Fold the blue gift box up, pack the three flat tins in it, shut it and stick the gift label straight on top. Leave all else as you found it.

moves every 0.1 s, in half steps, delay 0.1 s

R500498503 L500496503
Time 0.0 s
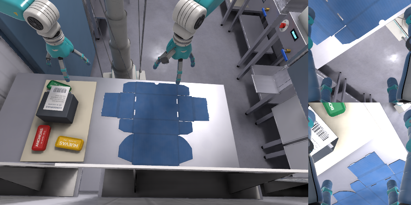C563 R428636364500600500599500513126t500427623i572500623m500572623r428500623e362564390 L530622358501600500401501488126t500573623i573500623m500427623r427500623e573555414

B500500502
B499500508
R499496502 L499498502 B497500518
B496500527
R502494504 L502496507 B495501535
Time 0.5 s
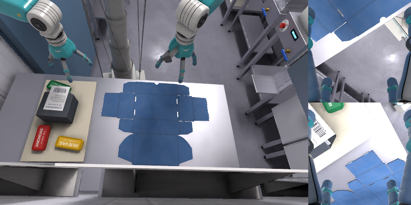C563 R432636364500600500599500517126t500427623i572500623m500572623r428500623e365564387 L534623362501600500401501483126t500573623i573500623m500427623r427500623e575555420

B494502543
L502498501 B493504550
B492505557
R500500500 B491507566
R502498501 L500496503 B490508575
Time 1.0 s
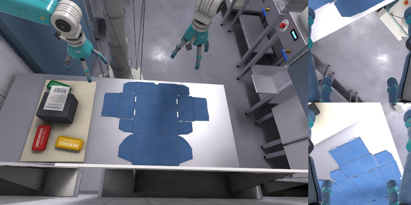C563 R452636365500600500593500536126t500427623i572500623m500572623r428500623e380564375 L553622383501600500407501464126t500573623i573500623m500427623r427500623e581555444

L502496504 B490510581
R502498501 B490512588
R502498501 L502498501 B490514595
B491516602
B491518604
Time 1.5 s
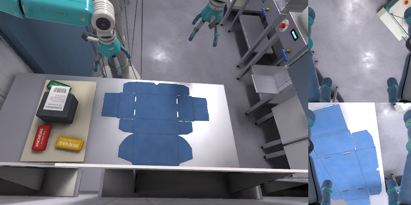C563 R479635372500600500580500560126t500427623i572500623m500572623r428500623e406564363 L571622417501600500420501441126t500573623i573500623m500427623r427500623e582555482

R502498501500498500500 B491521602
B491523602
B491526601
B491529595
R500498500 L500498500 B491531596
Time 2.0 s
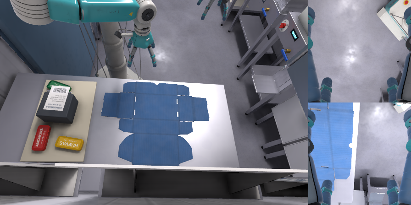C563 R503636384500600500561500579126t500427623i572500623m500572623r428500623e439564356 L581622451500600500438501422126t500573623i573500623m500427623r427500623e572555522

B492534591
B492537581
B492539573
B492542566
L498498499 B493544558
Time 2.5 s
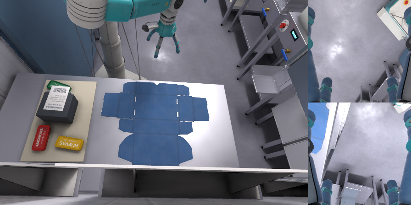C563 R525635401500600500538500592126t500427623i572500623m500572623r428500623e468564357 L582622487500600500460501408126t500573623i573500623m500427623r427500623e557555550

R498498499 B494546551
B495548537
R498498499500502500500 L500498497 B495549521
B495551512
L494494498 B497551508
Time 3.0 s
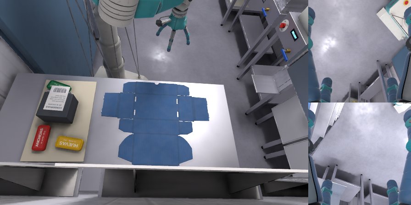C563 R534636409500600500529500596126t500427623i572500623m500572623r428500623e483564360 L581622500500600501471501404126t500573623i573500623m500427623r427500623e548555562

R496496502 B503552504
B513553486
L507502495 B523552476
R505502491 L506500490 B531551474
B540550472
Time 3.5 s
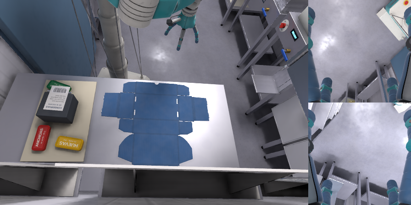C563 R550636409500600500525500597126t500427623i572500623m500572623r428500623e499564358 L594622501500600501474501403126t500573623i573500623m500427623r427500623e556555563

B549549469
B555547467
B559546465
B563544465
L494496500 B564542465
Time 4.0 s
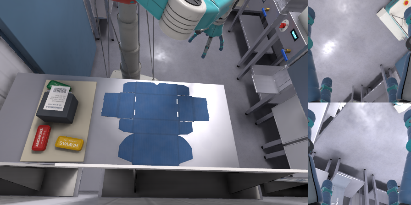C563 R580636399500600500527500596126t500427623i572500623m500572623r428500623e528564349 L627622490500600501472501404126t500573623i573500623m500427623r427500623e588555553

B564540466
R498498499 B560539466
B557537466
B551536467
B544535468
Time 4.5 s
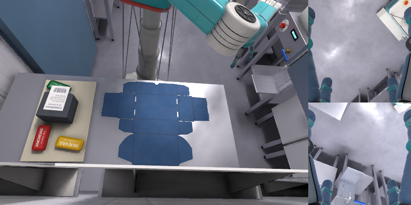C563 R607636389500600500529500596126t500427623i572500623m500572623r428500623e556564339 L655623479500600501470501404126t500573623i573500623m500427623r427500623e621555542

B535534469
B526534470
B515533471
B505533471
B499533469
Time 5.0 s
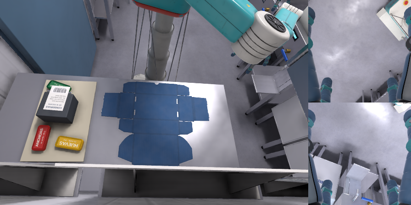C563 R617636382500600500532500595126t500427623i572500623m500572623r428500623e564564334 L668623471500600501467501406126t500573623i573500623m500427623r427500623e636555535

B495531475
B494530481
B493528481
B492527471
B491526466
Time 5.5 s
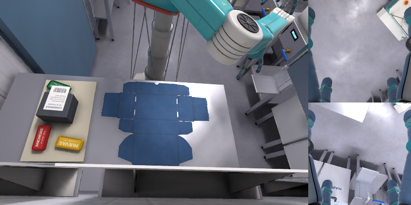C563 R603636373500600500546500589126t500427623i572500623m500572623r428500623e546564333 L667623453500600501454501411126t500573623i573500623m500427623r427500623e644555522

B491524461
B491522456
R502498501 L503500500 B490520447
R498498499 L500498497 B490518441
B489515441
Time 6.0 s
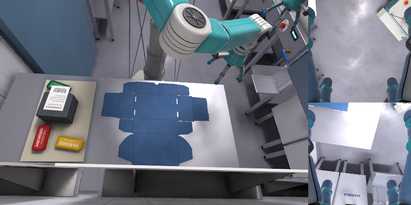C563 R577636362500600500565500576126t500427623i572500623m500572623r428500623e514564336 L657622425500600501435501424126t500573623i573500623m500427623r427500623e651555499

B490512438
B490509433
L500500500 B490507426
L497498497 B491505421
R496498499 B492502422
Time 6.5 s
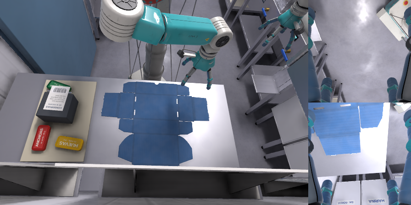C563 R544636358500600500584500555126t500427623i572500623m500572623r428500623e477564350 L639622396501600500416501445126t500573623i573500623m500427623r427500623e653555469

B493499422
B493496420
B494494419
L497498500 B495491422
B495488427
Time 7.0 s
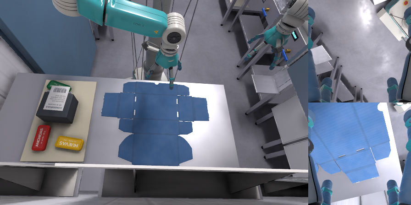C563 R513636361500600500595500531126t500427623i572500623m500572623r428500623e446564371 L615622373501600500405501470126t500573623i573500623m500427623r427500623e648555438

B495486431
B495484436
B495481446
B494479455
B494477464
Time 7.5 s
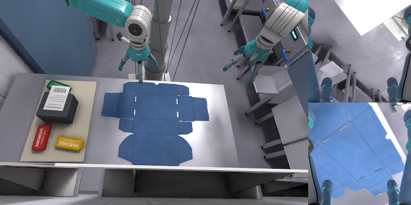C563 R492636366500600500599500511126t500427623i572500623m500572623r428500623e427564391 L594623357501600500401501489126t500573623i573500623m500427623r427500623e639555414

R503496503 B494475470
B494474478
L500496503 B494473488
L503496505
hold
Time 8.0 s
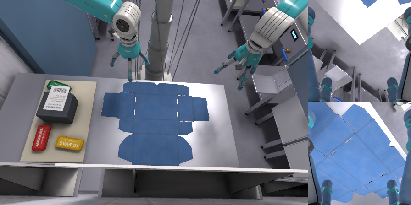C563 R487636368500600500600500506126t500427623i572500623m500572623r428500623e423564398 L589622355501600500400501494126t500573623i573500623m500427623r427500623e636555408

hold
R500498500
hold
hold
hold
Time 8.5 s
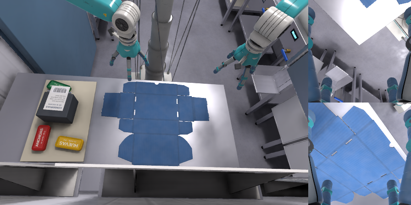C563 R487636369500600500600500506126t500427623i572500623m500572623r428500623e423564399 L588623355501600500400501495126t500573623i573500623m500427623r427500623e635555408

hold
hold
hold
B500500500
hold
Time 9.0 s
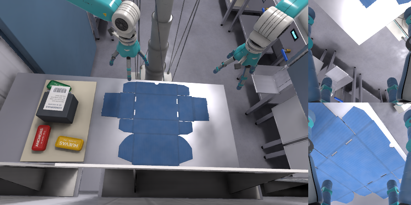C563 R487636369500600500600500506126t500427623i572500623m500572623r428500623e423564399 L588622355501600500400501495126t500573623i573500623m500427623r427500623e635555408

R499496502e497504500 L499496502e500504500
Re498508499 Le502508501
Re498510499 Le502512501
R502494501e498512499 Le502512501
Re497514500 L501498498e504516501
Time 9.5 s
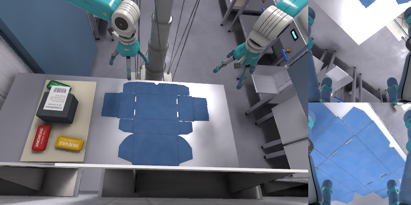C563 R486635369500600500600500506126t500427623i572500623m500572623r428500623e422566399 L588622355501600500400501495126t500573623i573500623m500427623r427500623e636557408

Re498514499 Le502514501
Re496516499 Le502516501
Re496520499 Le502522501
Re497520500 Le500524500
Re497518500 Le500518500
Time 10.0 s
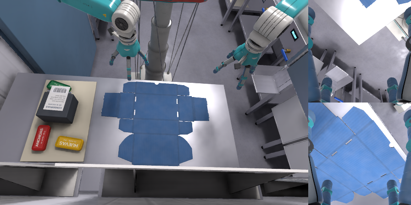C563 R486635369500600500600500506126t500427623i572500623m500572623r428500623e421571399 L588622355501600500400501495126t500573623i573500623m500427623r427500623e636562408

Re497516500 Le500514503
Re497518500 Le499520502
Re497522500 Le499524502
Re499522502 Le499524502
Re500522500 Le499524502
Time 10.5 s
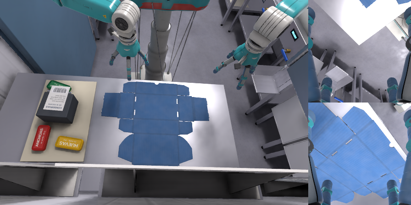C563 R486635369500600500600500506126t500427623i572500623m500572623r428500623e420576399 L588622355501600500400501495126t500573623i573500623m500427623r427500623e636568409

Re500522500 Le497524500
Re500520500 Le497520500
Re500516500 Le497518500
R502498501e500512500 L500498500e497512500
Re500510500 Le497510500
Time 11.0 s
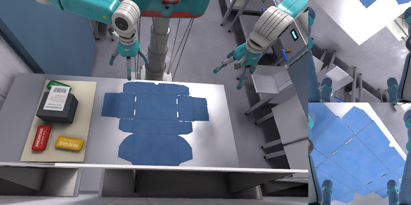C563 R486635369500600500600500506126t500427623i572500623m500572623r428500623e420581399 L588622355501600500400501495126t500573623i573500623m500427623r427500623e636573409

hold
hold
R499498502
hold
hold
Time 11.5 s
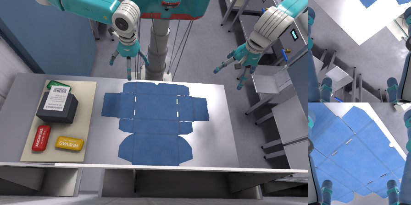C563 R486635369500600500600500506126t500427623i572500623m500572623r428500623e420581399 L588622355501600500400501495126t500573623i573500623m500427623r427500623e636573409

hold
R487514476497488500500t500506500i494500500m500494500r506500500 L491520482494464500500t500494500i494500500m500506500r506500500
R473528448493478499500t500512500i488500500m500488500r512500500 L484542463489428501500t500488500i488500500m500512500r512500500
R468534436492474501500t500511500r511500500 L480552452488414505500t500488500i488500500m500512500r512500500
R468534436492474501500t500509499i490500499m500490499r510500499 L480552452486414507500t500491500i489500500m500511500r511500500
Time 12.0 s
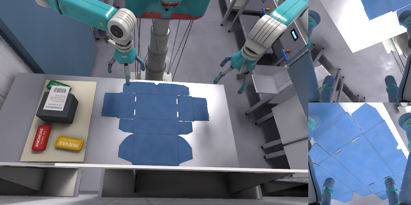C563 R481642357500600496598501521109t500439623i561500624m500561624r439500624e420584399 L585632346500600493415496447109t500561623i561500623m500439623r439500623e632577406

R470532440492472501500t500506500i489500500m500489500r510500500 L482550456485414508500t500494500i489500500m500511500r511500500
R467532440490472502500t500506500i489500500m500489500r511500500 L482548456487414510500t500495500i489500500m500511500r511500500
R466532437490474502500t500505500i488500500m500488500r512500500 L481550455487414512500t500495500i489500500m500511500r511500500
R468534436492474504500t500506500i489500500m500489500r511500500 L482550453487414515500t500494500i489500500m500511500r511500500
R469534437490474505500t500507500i488500500m500488500r511500500 L482550453487416518500t500493500i489500500m500511500r511500500
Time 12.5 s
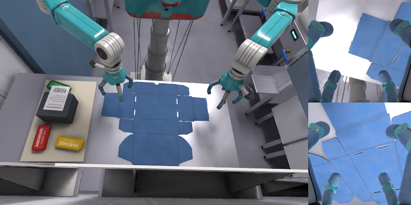C563 R473650342500599489590504543087t500447623i547500623m500547623r453500623e422590398 L580644334500598482473482405087t500553624i547500623m500453623r453500623e624585402

R468532439490474505500t500508500i488500500m500488500r512500500 L481550455486416520500t500492500i488500500m500512500r512500500
R468532439492474504500t500509500i488500500m500488500r512500500 L481550455488416521500t500491500i488500500m500512500r512500500
R466532437490474505500t500509500i495500500m500495500r510500500 L481550455488416524500t500491500i493500500m500507500r507500500
R469532437490472505500t500511500i494500500m500494500r506500500 L482550453486416525500t500490500i494500500m500506500r506500500
R473530443490474505500t500512500r504500500 L484546457488422524500t500488500i496500500m500504500r504500500
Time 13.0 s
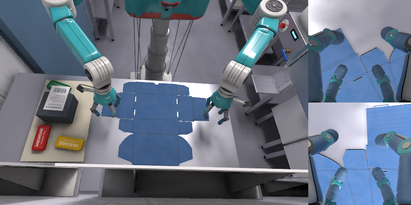C563 R465660324500598482577512563061t500460623i534500623m500534623r468500623e428597396 L575659321499595470552474418061t500540624i534500624m500466624r466500624e612596399

R482516466t500504499i492500498m500492498r507500498 L489526475491452516500t500496499i492500498m500508498r508500498
R492502491497496500500t500513496i478500492m500478492r521500492 L495506493t500486496i478500492m500522492r522500492
Rt500503499i497500499m500497499r503500499 Lt500496499i495500499m500505499r505500499
R502496504t500512497i488500496m500488496r512500496 Lt500486496i486500495m500514495r514500495
Rt500498502i511500504m500511504r489500504 Lt500503502i511500504m500489504r489500504
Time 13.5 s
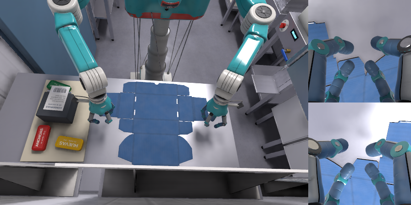C563 R462663319500598479572514568032t500474621i520500620m500520620r480500620e431599395 L574663317499594466569476432029t500525621i518500620m500482620r482500620e608599398

hold
R502496501 L500494503
R502494501 Li506500501m500494501r494500501
hold
R500496503
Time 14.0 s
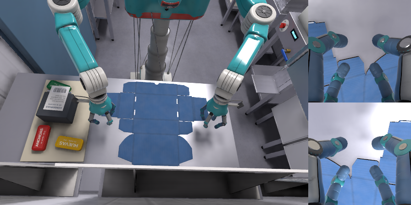C563 R463662319500598479572514568047t500470623i530500623m500530623r470500623e431599395 L574662317499594466569476432047t500531623i530500623m500470623r470500623e608599398

L500496503
hold
R500512500 L498512499
R501540496 L494542492
R502556494500498503500 L491558492
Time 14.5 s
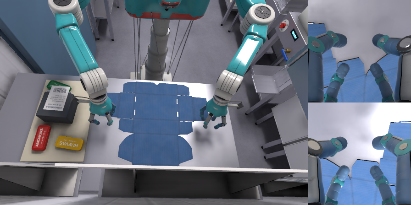C563 R463666319500598479572514568047t500470623i530500623m500530623r470500623e433601395 L573666316499594466569476432048t500531623i530500623m500470623r470500623e605601398

R501552496 L494552495
R501538498 L498538499
R500528503 L500528503
R497518503 L499518504
L497508503500498500500
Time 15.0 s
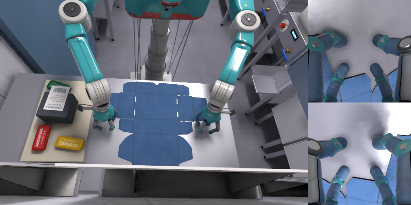C563 R463677318499598479572515568047t500470623i530500623m500530623r470500623e437607394 L573676316499594466569476432046t500531623i529500622m500471623r470500623e598607399

Li502500501
R500502500 Lm500498501
Li503500501m500497501
R499502507 L501504508i504500502
R500502518m500501500e472492508 L500500518
